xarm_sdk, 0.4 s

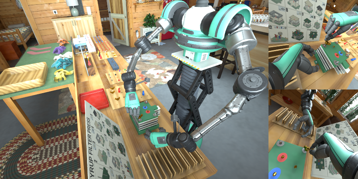R 504 147 137, 2 8 -100, 30 95 8, 0, tips 16 39 124, 18 52 126, 6 45 63, -10 43 55, -22 42 51. L 449 246 87, -35 -76 -56, -94 30 17, 45, tips 15 -17 124, 24 -77 125, 7 -77 125, -10 -40 66, -21 -40 59. Base. Camera 735 661 719, -33 -74 -58, -90 44 -5
right.set_servo_cartesian([504.3, 146.6, 136.7, 175.2, -0.6, 162.3])
right.set_gripper_position(0)
right.move_thumb(16.1, 38.9, 124.0)
right.move_index(17.7, 52.4, 125.5)
right.move_middle(6.3, 44.8, 62.5)
right.move_ring(-10.4, 43.4, 55.5)
right.move_little(-22.0, 41.7, 50.9)
left.set_servo_cartesian([448.9, 245.9, 86.9, 162.6, -54.3, -93.5])
left.set_gripper_position(396)
left.move_thumb(14.8, -16.9, 124.4)
left.move_index(23.8, -76.7, 125.3)
left.move_middle(6.6, -76.5, 125.4)
left.move_ring(-10.0, -40.4, 66.2)
left.move_little(-21.3, -39.6, 59.4)
base.move(0.0, 0.0, 0.0)

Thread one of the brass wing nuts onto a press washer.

right.set_servo_cartesian([504.5, 147.1, 127.9, 175.1, -0.6, 162.3])
right.move_thumb(18.9, 51.4, 119.6)
right.move_index(19.0, 39.7, 120.1)
right.move_middle(6.3, 44.8, 62.4)
right.move_ring(-10.6, 43.7, 55.2)
right.move_little(-21.6, 41.7, 50.9)
left.set_servo_cartesian([448.8, 246.0, 87.0, 162.6, -54.3, -93.5])
left.set_gripper_position(399)
left.move_thumb(15.0, -17.0, 124.5)
left.move_middle(6.7, -76.5, 125.4)
left.move_ring(-10.1, -40.5, 66.4)
left.move_little(-21.7, -39.6, 58.8)
base.move(0.1, -0.2, 0.0)
